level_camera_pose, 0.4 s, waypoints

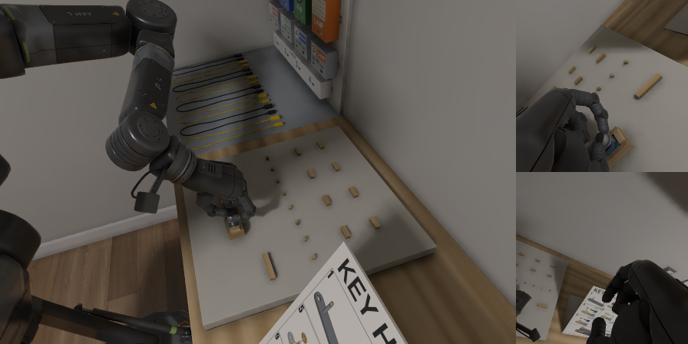R -176 -30 249, 0 100 0, 100 0 1, 11, tips 18 29 106, 17 65 108, 6 44 74, -10 40 66, -21 39 60. L -105 465 354, 0 100 1, -99 0 -10, 0, tips 11 -36 106, 25 -57 108, 7 -45 70, -9 -41 63, -22 -40 57. Base. Camera 533, -8 70 71, 99 12 0
R456493312500600500600500501011t500500500i500500500m500500500r500500500l500500500 L474616338500600501401500490000t500500500i500500500m500500500r500500500l500500500 B500500500

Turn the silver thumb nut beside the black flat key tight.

Rt500499500m500500501r500501500l501500500 L474617339500600501401500490003t496501500i503497500m500500499
